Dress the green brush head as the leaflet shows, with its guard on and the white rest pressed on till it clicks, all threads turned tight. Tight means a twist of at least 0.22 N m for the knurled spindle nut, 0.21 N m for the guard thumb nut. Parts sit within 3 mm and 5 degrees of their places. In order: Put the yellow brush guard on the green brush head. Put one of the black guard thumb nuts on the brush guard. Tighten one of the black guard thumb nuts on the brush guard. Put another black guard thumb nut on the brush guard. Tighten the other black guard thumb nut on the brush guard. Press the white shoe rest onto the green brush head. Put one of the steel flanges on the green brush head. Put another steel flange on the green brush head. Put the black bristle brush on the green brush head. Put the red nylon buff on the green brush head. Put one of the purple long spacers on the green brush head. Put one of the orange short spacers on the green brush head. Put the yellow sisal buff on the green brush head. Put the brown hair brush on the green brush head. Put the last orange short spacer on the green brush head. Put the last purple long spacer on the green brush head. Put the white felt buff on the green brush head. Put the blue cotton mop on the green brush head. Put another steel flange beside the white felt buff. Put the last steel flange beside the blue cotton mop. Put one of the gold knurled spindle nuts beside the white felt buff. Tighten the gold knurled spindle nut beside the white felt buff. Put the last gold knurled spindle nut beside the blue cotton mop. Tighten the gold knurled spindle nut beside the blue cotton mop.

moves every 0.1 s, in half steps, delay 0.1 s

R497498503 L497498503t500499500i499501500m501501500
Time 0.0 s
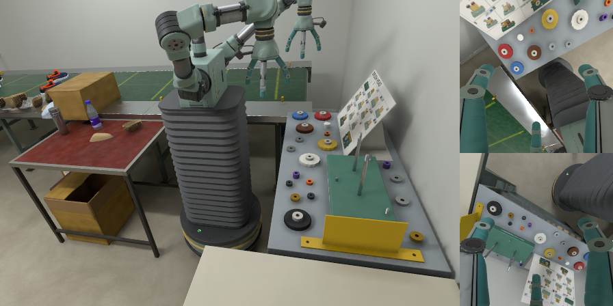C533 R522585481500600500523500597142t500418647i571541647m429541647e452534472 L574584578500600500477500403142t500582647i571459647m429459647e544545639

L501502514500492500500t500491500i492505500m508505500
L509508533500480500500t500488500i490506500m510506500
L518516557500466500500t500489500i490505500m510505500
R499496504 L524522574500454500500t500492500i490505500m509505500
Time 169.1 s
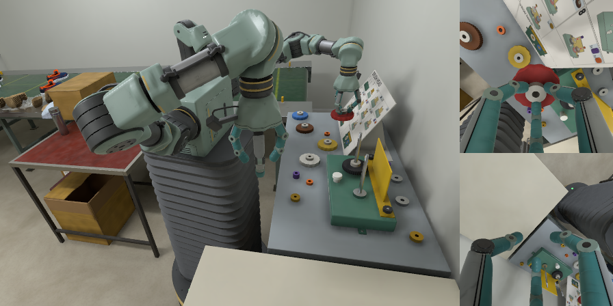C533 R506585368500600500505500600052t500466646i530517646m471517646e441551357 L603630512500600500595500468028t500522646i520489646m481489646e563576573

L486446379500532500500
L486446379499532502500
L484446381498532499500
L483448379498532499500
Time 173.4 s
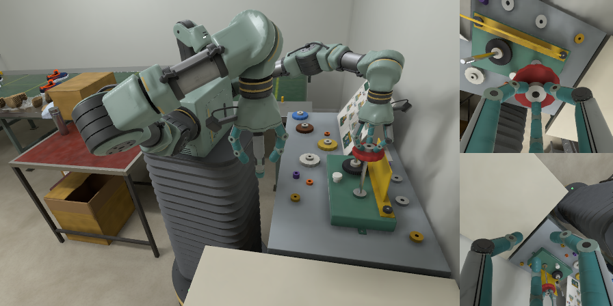C533 R506585368500600500505500600052t500466646i530517646m471517646e441551357 L595624431500600500560500420028t500522646i520489646m481489646e562570495

L497548503
L497574503t500496499i493504497m506503497
L497600503
L496610505
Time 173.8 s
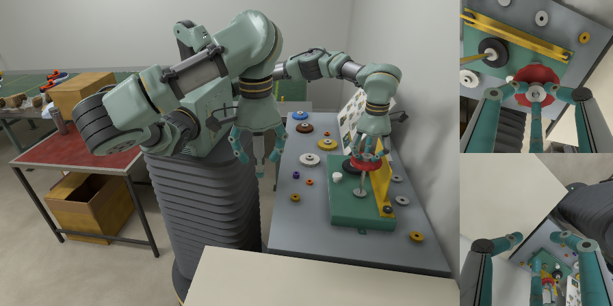C533 R506585368500600500505500600052t500466646i530517646m471517646e441551357 L594634431500600500560500420029t500523646i520489646m481489646e564575496

L496598505t500497499i495503498m505502498
L497568503t500499500i498501500m502501500
L497540503t500501500i501499500m499500500
Lt500502500i502499500m498499500
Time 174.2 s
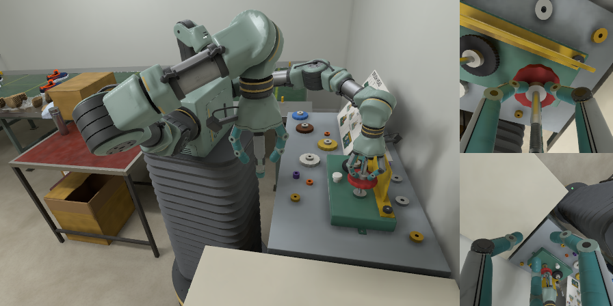C533 R507585368500600500505500600052t500466646i530517646m471517646e441551357 L594651431500600500560500420030t500524647i521489646m480489646e568585497

Lt500503500i503498500m497498500
Lt500504500i503498500m496498500
Lt500508500i507496500m492495500
Lt500507500i506496500
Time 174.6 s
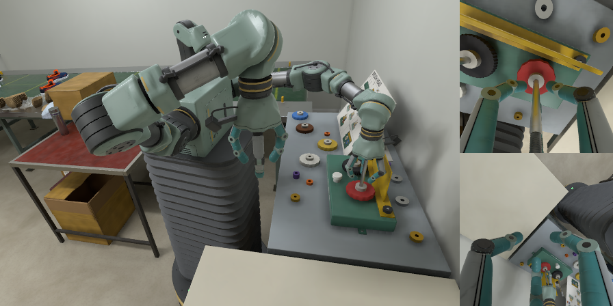C533 R506585368500600500505500600052t500466646i530517646m471517646e441551357 L594652431500600500560500420038t500528647i524487646m477487646e568587497

Lt500505500i505497500
Lm498498501
L497484503t500497499i497501499m502501500
L497460503t500493498i492504498m507504498
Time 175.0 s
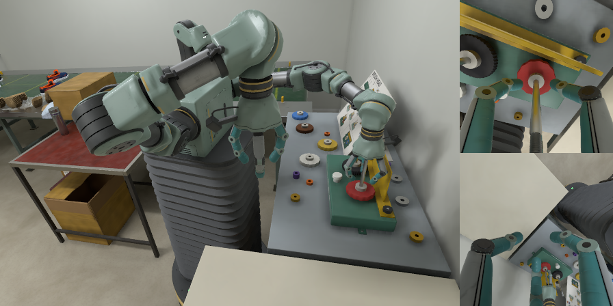C533 R506585368500600500505500600052t500466646i530517646m471517646e441551357 L594652431500600500560500420051t500534647i529483646m471483646e568587497

L499428504500502500500t500499500i499500500m501501500
L499398504500504500500t500497500i497502500m504502500
L496378505500506500500t500502501i502499501m498499501
L496366505499506502500t500498500i497502500m503502500
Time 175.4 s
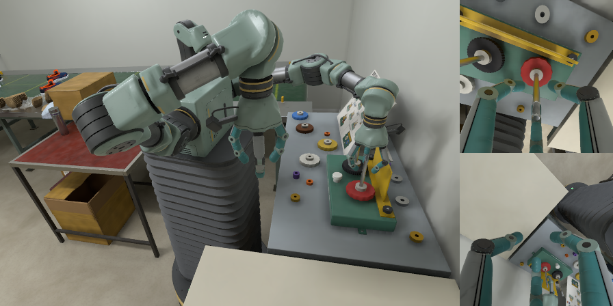C533 R506585368500600500505500600052t500466646i530517646m471517646e441551357 L595639431500600500559500419042t500529646i525485646m475486646e566580497

L487368515500508500500t500501501i501499501m498499501
L470378533500510500500
L450412555500510500500
L435462573499510502500
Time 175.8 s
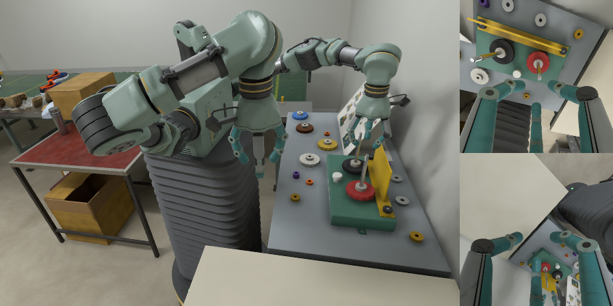C533 R506585368500600500505500600052t500466646i530517646m471517646e441551357 L592617434500600500555500416044t500530647i525485647m474485647e562567497

L426508584499508502500i501500500
L420540587502508501500
L417558587502506501500
L420572584502506501500
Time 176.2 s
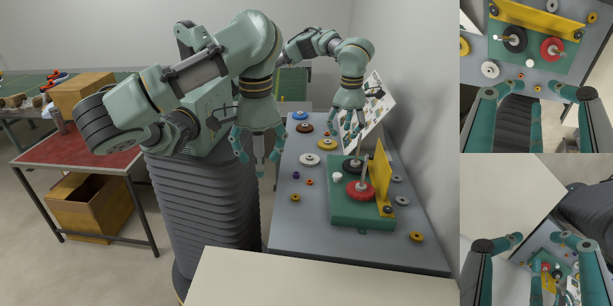C533 R506585368500600500505500600052t500466646i530517646m471517646e441551357 L579618448500600500550500413045t500530647i526485647m473485647e566562516

L423580581500506503500
L429588576499506502500e528564567
L433596572499506502500
L439604564500506500500
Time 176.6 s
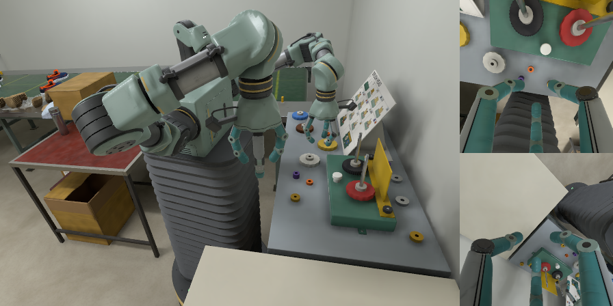C533 R506585368500600500505500600052t500466646i530517646m471517646e441551357 L565633462500600500547500412045t500530647i526485647m473485647e571569531

L444610558502506501500
L452616551502506501500
L456618547
L461610541499504502500
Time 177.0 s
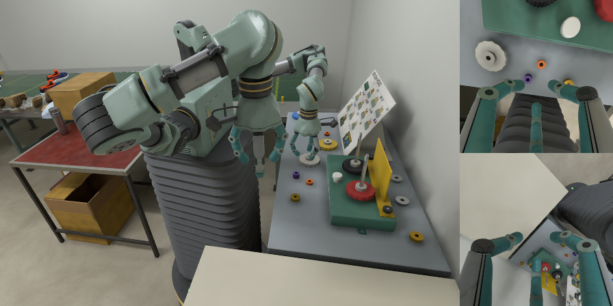C533 R506585368500600500505500600052t500466646i530517646m471517646e441551357 L556653471500600500544500410045t500530647i526485647m473485647e574582538

L466596534499504502500
L476570526
L483546520500502500500
L490524512
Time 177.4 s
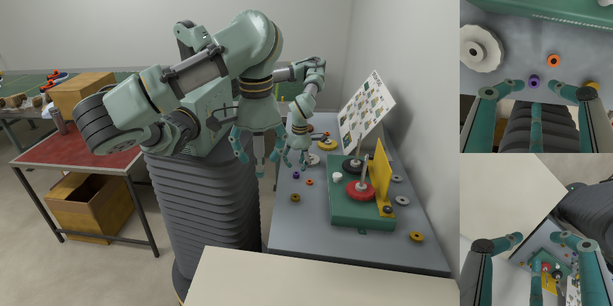C533 R506585368500600500505500600052t500466646i530517646m471517646e441551357 L551670477499600500542500409045t500530647i526485647m473485647e576595541

L494512508
hold
hold
L499498502
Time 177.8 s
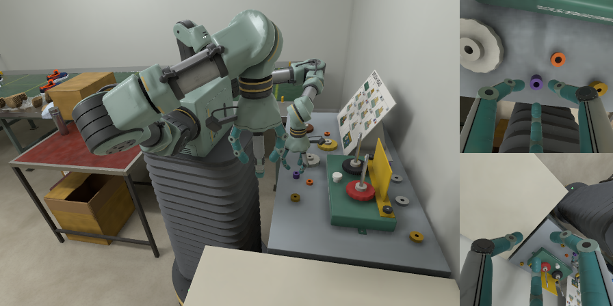C533 R506585368500600500505500600052t500466646i530517646m471517646e441551357 L550672478499600500542500409045t500530647i526485647m473485647e576597541

hold
hold
L499498502
hold
L500498500
hold
L500498500
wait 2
L497514503
L497528503
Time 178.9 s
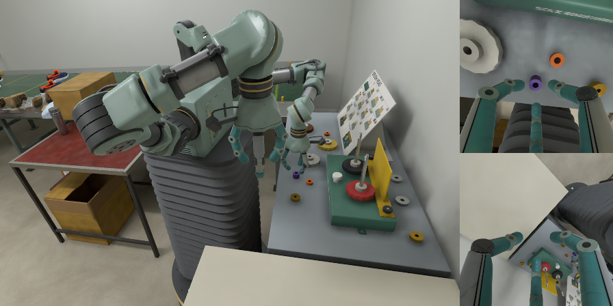C533 R506585368500600500505500600052t500466646i530517646m471517646e441551357 L550672477499600500542500409045t500530647i526485647m473485647e576597541

L497536503
L497534503t500495500i496502500m504502500
L499526504t500487500i490506500m511506500
L499518504i490506500m511506500
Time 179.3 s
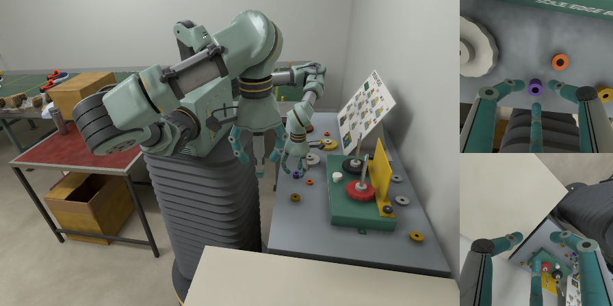C533 R506585368500600500505500600052t500466646i530517646m471517646e441551357 L550678477499600500542500409043t500529647i526485647m474485647e576601540

Lt500497499i496502499m504503499
L499502502t500494497i492505496m508505496
Lt500490496i488507494m512507494
hold
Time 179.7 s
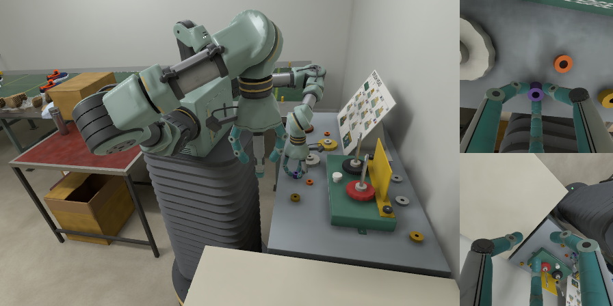C533 R506585368500600500505500600052t500466646i530517646m471517646e441551357 L550680478499600500542500409023t500519646i517490646m483491646e576603540

Lt500492497
hold
hold
L500476500
L505452497
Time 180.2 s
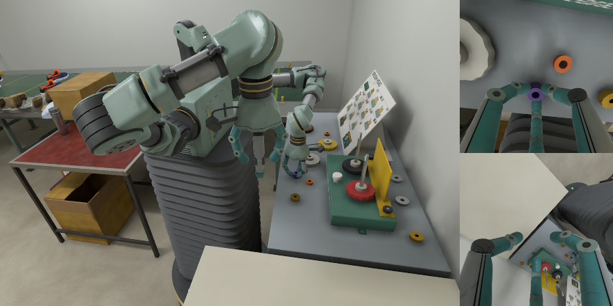C533 R506585368500600500505500600052t500466646i530517646m471517646e441551357 L550680477499600500542500409020t500517646i517490646m484491646e576603540

L517424483
L530410470
L543402455
L552402447500498500500
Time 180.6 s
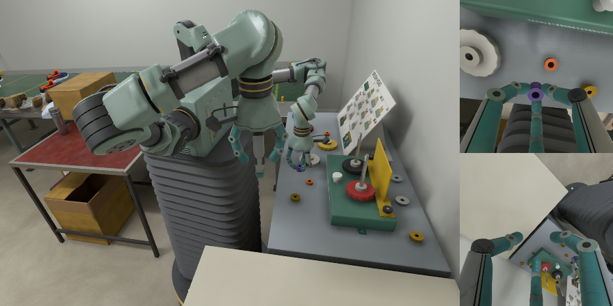C533 R506585368500600500505500600052t500466646i530517646m471517646e441551357 L554668474499600500542500409020t500517646i517490646m484491646e576596539

L556402442
L557404441
L558404439498498499500
L558406439
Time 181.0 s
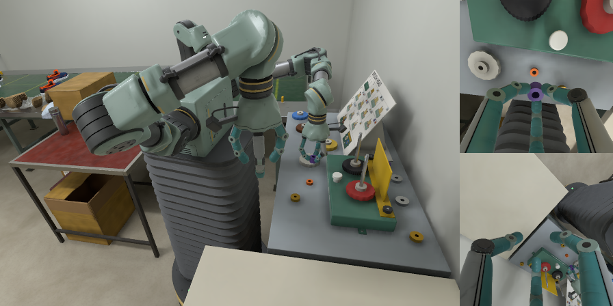C533 R506585368500600500505500600052t500466646i530517646m471517646e441551357 L564651463499600500543500410020t500517646i517490646m484491646e575584533

L558406439
L558406439501498498500
L558406439
L558406439500498500500m511504495
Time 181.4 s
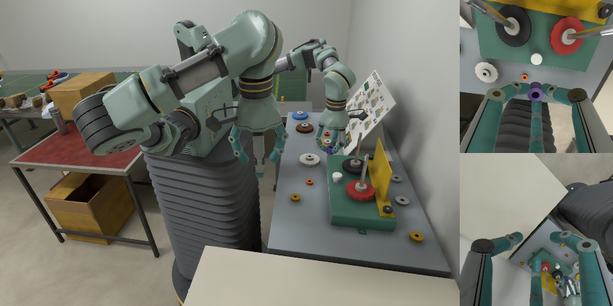C533 R506585368500600500505500600052t500466646i530517646m471517646e441551357 L575634452500600500544500410020t500517646i517490646m484491646e572574524

L561410436498498499500
L563422436498498499500
L562450437
L558480442498498499500
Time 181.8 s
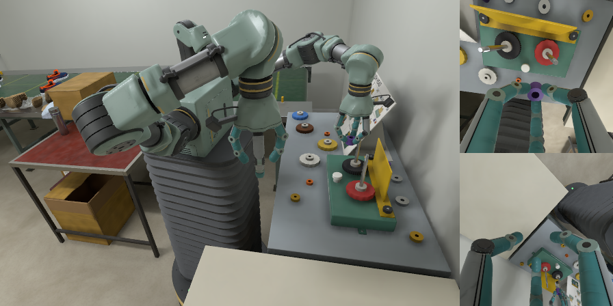C533 R506585368500600500505500600052t500466646i530517646m471517646e441551357 L586620440499600500545500410020t500517646i517490646m485491646e566565510

L544502456
L529510472
L516508487
L509504495
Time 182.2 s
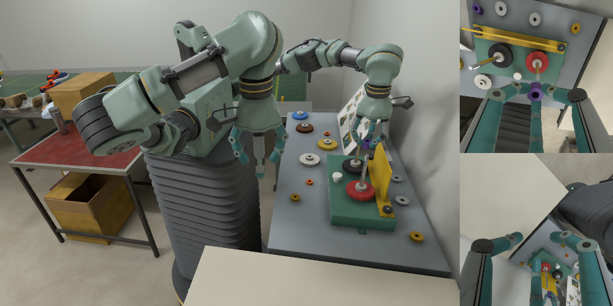C533 R506585368500600500505500600052t500466646i530517646m471517646e441551357 L593620432499600500545500411020t500517646i517490646m485491646e561567496

hold
hold
Li488505495m510505496
hold
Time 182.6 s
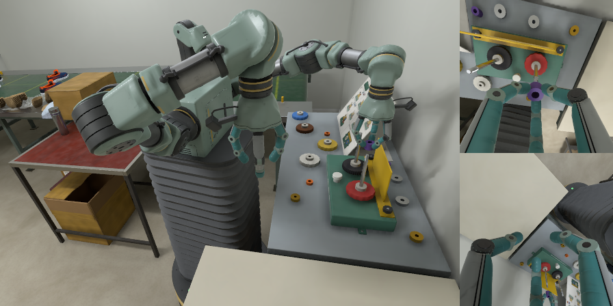C533 R506585368500600500505500600052t500466646i530517646m471517646e441551357 L595620431500600500545500411020t500517646i517490646m485491646e561568494

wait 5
L496498505
hold
hold
L498498506
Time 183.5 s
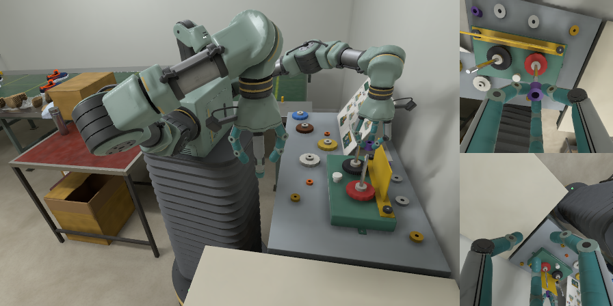C533 R506585368500600500505500600052t500466646i530517646m471517646e441551357 L594620431500600500545500411020t500517646i516490646m484491646e561568494

hold
hold
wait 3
L497516503
L497534503
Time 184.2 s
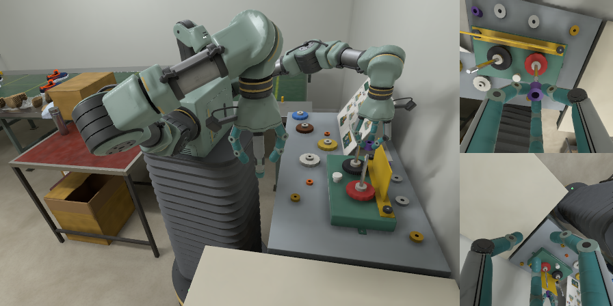C533 R506585368500600500505500600052t500466646i530517646m471517646e441551357 L594620431500600500545500411020t500517646i516490646m484491646e561568494

L497544503
L497540503
L497538503
L496546505501500498500
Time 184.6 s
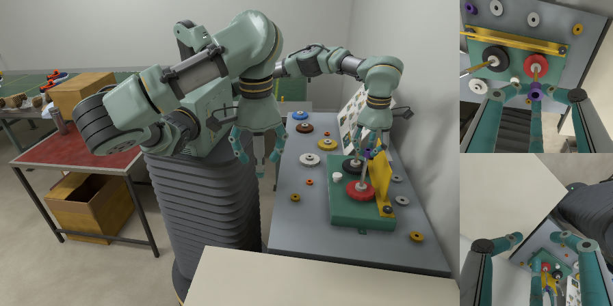C533 R506585368500600500505500600052t500466646i530517646m471517646e441551357 L594628431500600500545500411020t500517646i516490646m484491646e563572495

L496572505
L497596503
L499600504
L499586504t500494497i491505496m508503496
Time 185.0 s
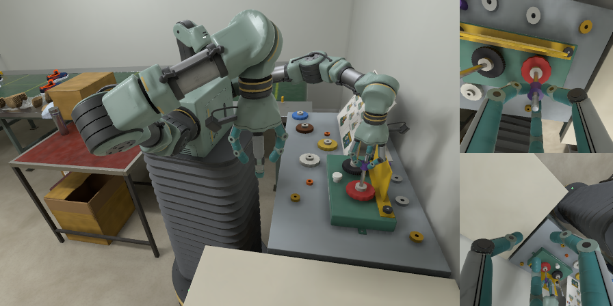C533 R506585368500600500505500600052t500466646i530517646m471517646e441551357 L594642431500600501545500411020t500517646i516490646m484491646e566578496

L498556506t500498499i497502499m503501499
L496532505t500501500i501500500m499500500
L496512505t500502500i502499500m498499500
L497504503t500503500i503498500m497498500
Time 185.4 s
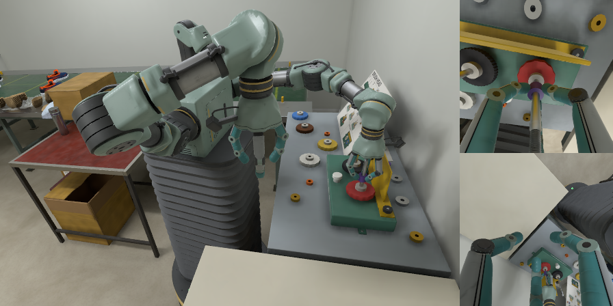C533 R506585368500600500505500600052t500466646i530517646m471517646e441551357 L594652431500600501545500411023t500519646i518490646m483491647e568585497

Lt500504500i503498500m497498500
Lt500510500i507496500m492495500
hold
hold
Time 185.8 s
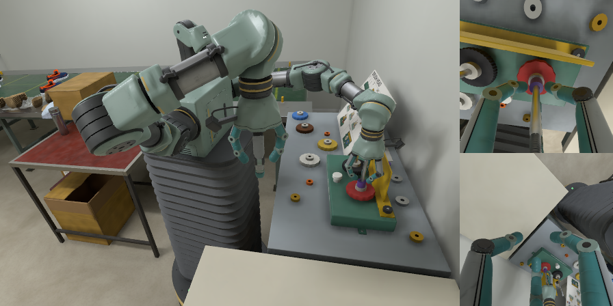C533 R506585368500600500505500600052t500466646i530517646m471517646e441551357 L594652431500600501545500411036t500527646i523487646m478487646e568586497

hold
Li501499500
L499496502
hold
hold
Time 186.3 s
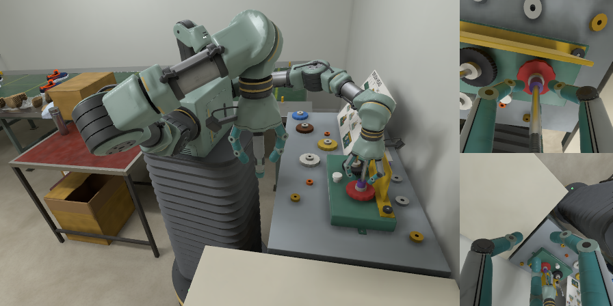C533 R506585368500600500505500600052t500466646i530517646m471517646e441551357 L594652431500600500545500411044t500530646i526485646m474485646e568586497

hold
L497474503
L496446505
L497412503
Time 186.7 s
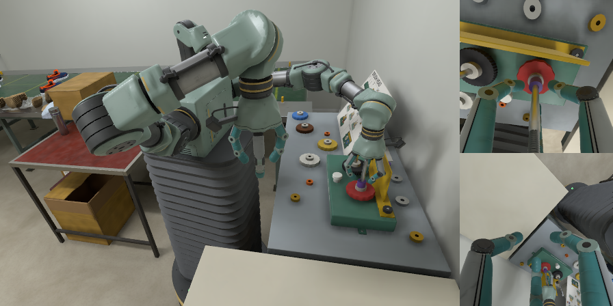C533 R506585368500600500505500600052t500466646i530517646m471517646e441551357 L595650431500600500545500411044t500530646i526485646m474485646e567586496

L496392505
L497376503
L498370509
L499374523
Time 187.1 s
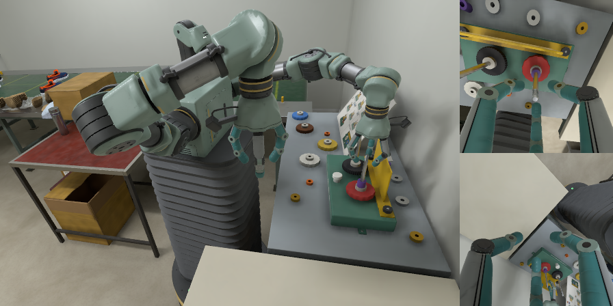C533 R506585368500600500505500600052t500466646i530517646m471517646e441551357 L594631431500600500545500411044t500530646i526485646m474485646e564575496

L500384544500502500500
L503418578
L507456607
L509498627
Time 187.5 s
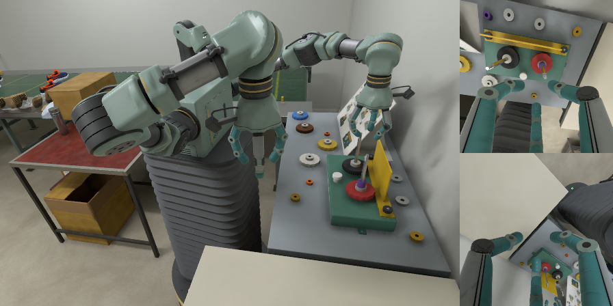C533 R506585368500600500505500600052t500466646i530517646m471517646e441551357 L595613439501600500545500410044t500530646i526485646m474485646e561563500

L510524630499502502500
L509540627
L509544624
L507544623
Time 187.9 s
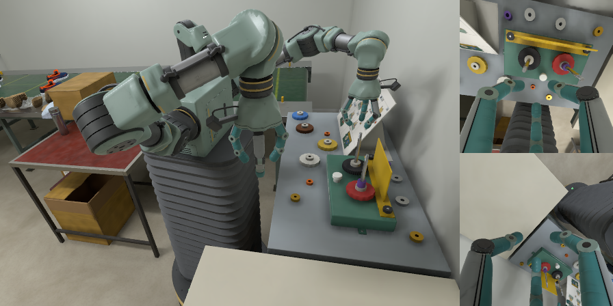C533 R507585368500600500505500600052t500466646i530517646m471517646e441551357 L597617462500600500544499410044t500530646i526485646m474485646e567562524

L507544623502500501500
L508544626
L509546627
L508546626500502500500
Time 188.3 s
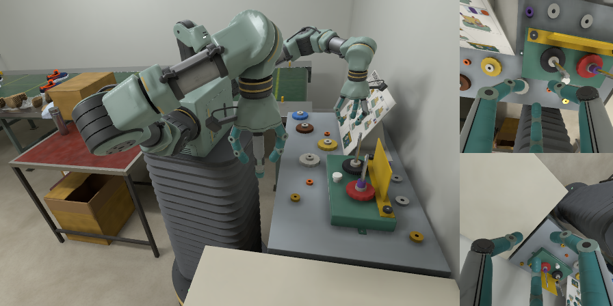C533 R506585368500600500505500600052t500466646i530517646m471517646e441551357 L599626483500600500544500410044t500530646i526485646m474485646e569566545

L509546624
L509550621
L508552619
L508558616
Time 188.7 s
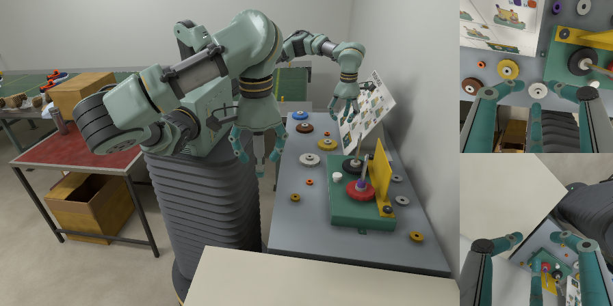C533 R506585368500600500505500600052t500466646i530517646m471517646e441551357 L600635505500600500543500410044t500530646i526485646m474485646e566572565

L507562614
L508568613
L506572609502502501500
L507576604
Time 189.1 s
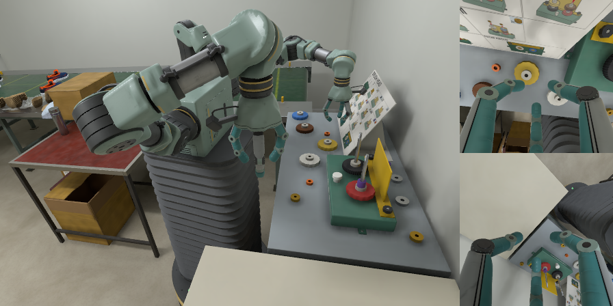C533 R506585368500600500505500600052t500466646i530517646m471517646e441551357 L602646525500600500543500410044t500530646i526485646m474485646e561580580

L507580602
L508582600
L505582598
L506576588
